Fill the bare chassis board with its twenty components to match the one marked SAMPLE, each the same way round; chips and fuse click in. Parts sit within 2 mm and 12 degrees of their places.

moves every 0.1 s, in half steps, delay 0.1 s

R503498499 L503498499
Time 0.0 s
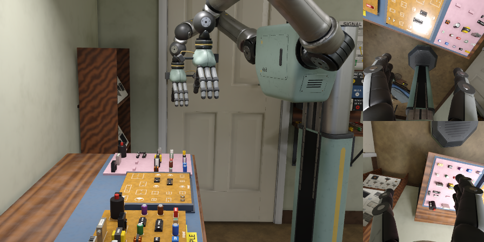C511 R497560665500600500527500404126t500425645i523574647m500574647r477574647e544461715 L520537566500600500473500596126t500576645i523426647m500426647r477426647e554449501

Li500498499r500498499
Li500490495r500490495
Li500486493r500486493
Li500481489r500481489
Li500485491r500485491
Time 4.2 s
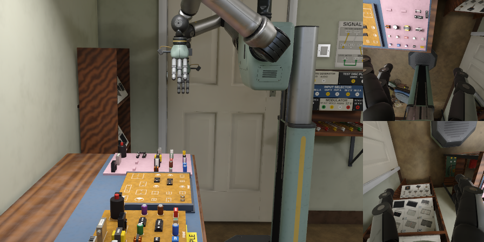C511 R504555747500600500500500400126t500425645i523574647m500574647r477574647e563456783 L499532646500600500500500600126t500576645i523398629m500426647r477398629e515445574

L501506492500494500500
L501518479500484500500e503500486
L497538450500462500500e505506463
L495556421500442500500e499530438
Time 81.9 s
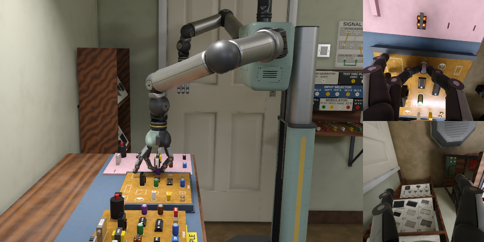C511 R504555747500600500500500400126t500425645i523574647m500574647r477574647e563457783 L480608566498600500600502501010t500515644i523422645m500487646r477420644e532506521

Lt500494497m500510496
Lt500499500m500501500
L500500500t500501500m500499500
hold
L503498499t500501500m500500499
L503496499t500501500m500500499
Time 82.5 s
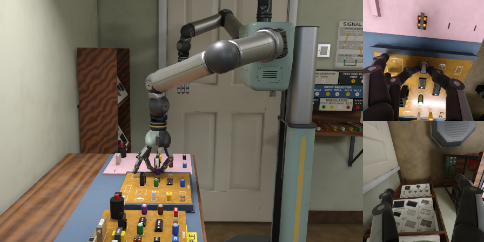C511 R504555747500600500500500400126t500425645i523574647m500574647r477574647e563457783 L480608566498600500600502501014t500517645i523422645m500485647r477420644e532506521

L502492501t500505500i500498499m500495500r500499499
L501488503t500508500i500488494m500492500r500489493
L502476507t500506500i500486492m500494500r500486492
L500466517t500503500i500486492m500497500r500487491
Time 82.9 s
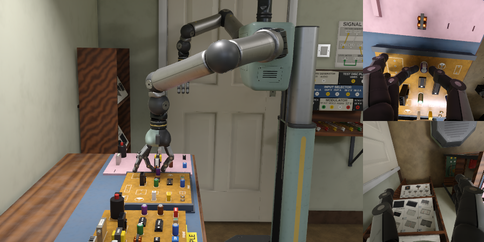C511 R504555747500600500500500400126t500425645i523574647m500574647r477574647e563457783 L480606566498600500600502502025t500522645i523416642m500480646r477414641e532505521

L497462537i500487491r500488491
L494466556501502498500i500490492e462476529
L491482569i500493494r500494495e448476543
L491504571r500497497e449492547
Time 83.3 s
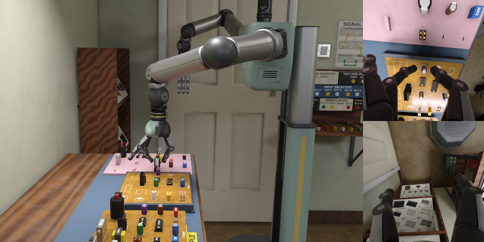C511 R504555747500600500500500400126t500425645i523574647m500574647r477574647e563456783 L479598575499600501600501501028t500524645i523401632m500478646r477400631e525501526

L493530559e458518544
L497548544501500498500i500499499
L500554523i500499499
L503552510
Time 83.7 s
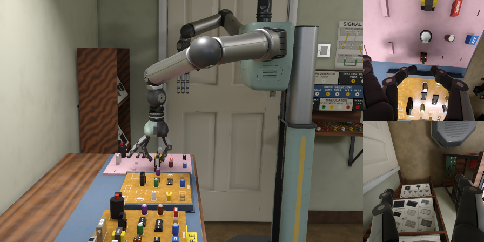C511 R504555747500600500501500400126t500425645i523574647m500574647r477574647e563456783 L477606587500600501600500501028t500524645i523398630m500478646r477398629e518506534

L504536501
L502518501
hold
hold
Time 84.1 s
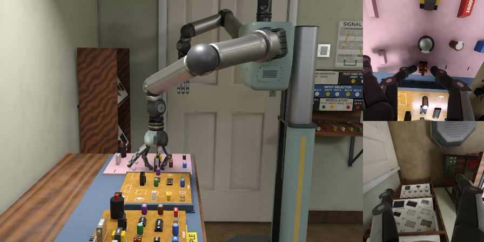C511 R504555747500600500501500400126t500425645i523574647m500574647r477574647e563456783 L477613588500600501600500501028t500524645i523398629m500478646r477398629e518509535

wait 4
Lt500497500m500502500
Lt500495500m500504500
hold
Lt500495500m500504500
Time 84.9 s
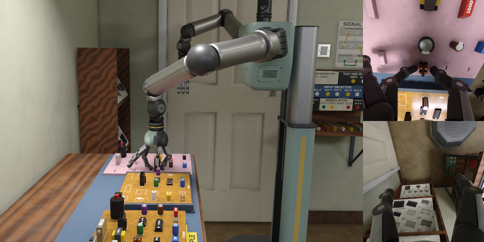C511 R504555747500600500500500400126t500425645i523574647m500574647r477574647e563456783 L477613588500600501600500501022t500521645i523398629m500481646r477398629e518509535

Lt500495500m500504500
Lm500504500
Lt500497499i500501501m500504499r500501501
Lt500494497i500503503m500510496r500503503
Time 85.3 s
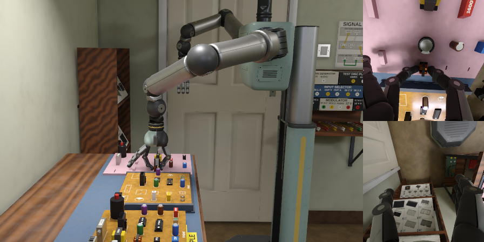C511 R504555747500600500500500400126t500425645i523574647m500574647r477574647e563456783 L477613588500600501600500501015t500517645i523398629m500484647r477398629e518509535

Lt500490496i500506505m500515494r500505504
Li500506505r500506505
L503496499i500506505m500515494r500506505
L503490499i500506505r500506505
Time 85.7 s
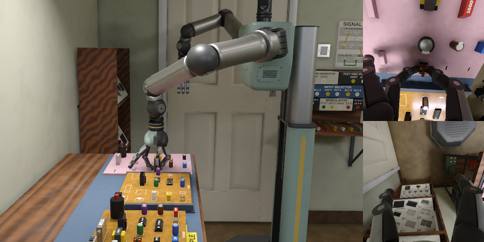C511 R504555747500600500500500400126t500425645i523574647m500574647r477574647e563456783 L477613588500600501600500501013t500516644i523403634m500485646r477403633e518509535

L501476492i500507505r500507505
L502456482i500507504r500507504
L503442458i500507504r500507504
L507440428i500507504r500507504e538460454
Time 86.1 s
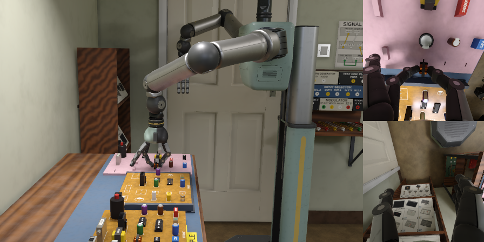C511 R504555747500600500500500400126t500425645i523574647m500574647r477574647e563456783 L477606585500600501600500500013t500516644i523412640m500485646r477411639e521505531

L507448400i500507504r500507504e552466447
L509466382500500500500i500506503r500507504e561476446
L510484376
L508494373i500503501r500504502
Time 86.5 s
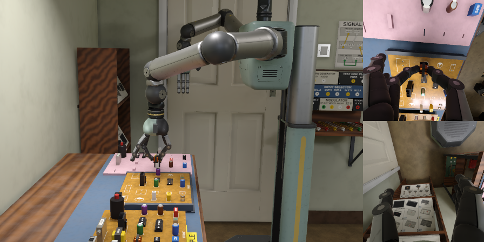C511 R504555747500600500501500400126t500425645i523574647m500574647r477574647e563456783 L478597563499600501600500500013t500516644i523419644m500485646r477419644e534499519

L508498375
L510502376
L509510388499500502500
L508522409
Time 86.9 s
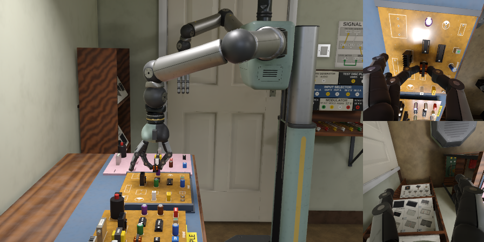C511 R504555747500600500500500400126t500425645i523574647m500574647r477574647e563456783 L480597535499600501600501500013t500516644i523421645m500485646r477422645e546499512

L505532440
L503538469
L502532490
L501518498e490498505
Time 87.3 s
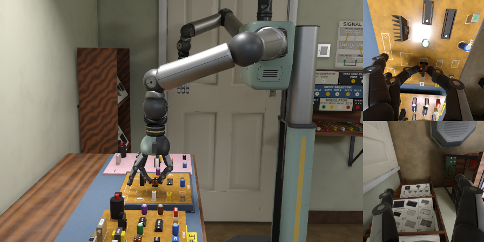C511 R504555747500600500500500400126t500425645i523574647m500574647r477574647e563456783 L480605524499600501600501500013t500516644i523422645m500485646r477422645e547501512

L502506501e490498503
hold
L504498501
hold
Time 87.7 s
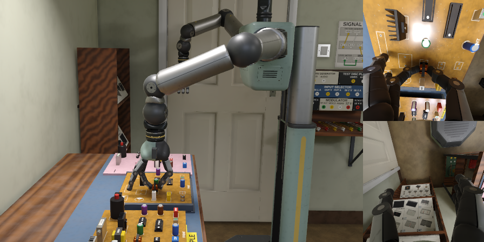C511 R504555747500600500501500400126t500425645i523574647m500574647r477574647e563456783 L480607524499600501600501500013t500516644i523422645m500485646r477422645e546501512

hold
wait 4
L500500500
L500502500
L502502501
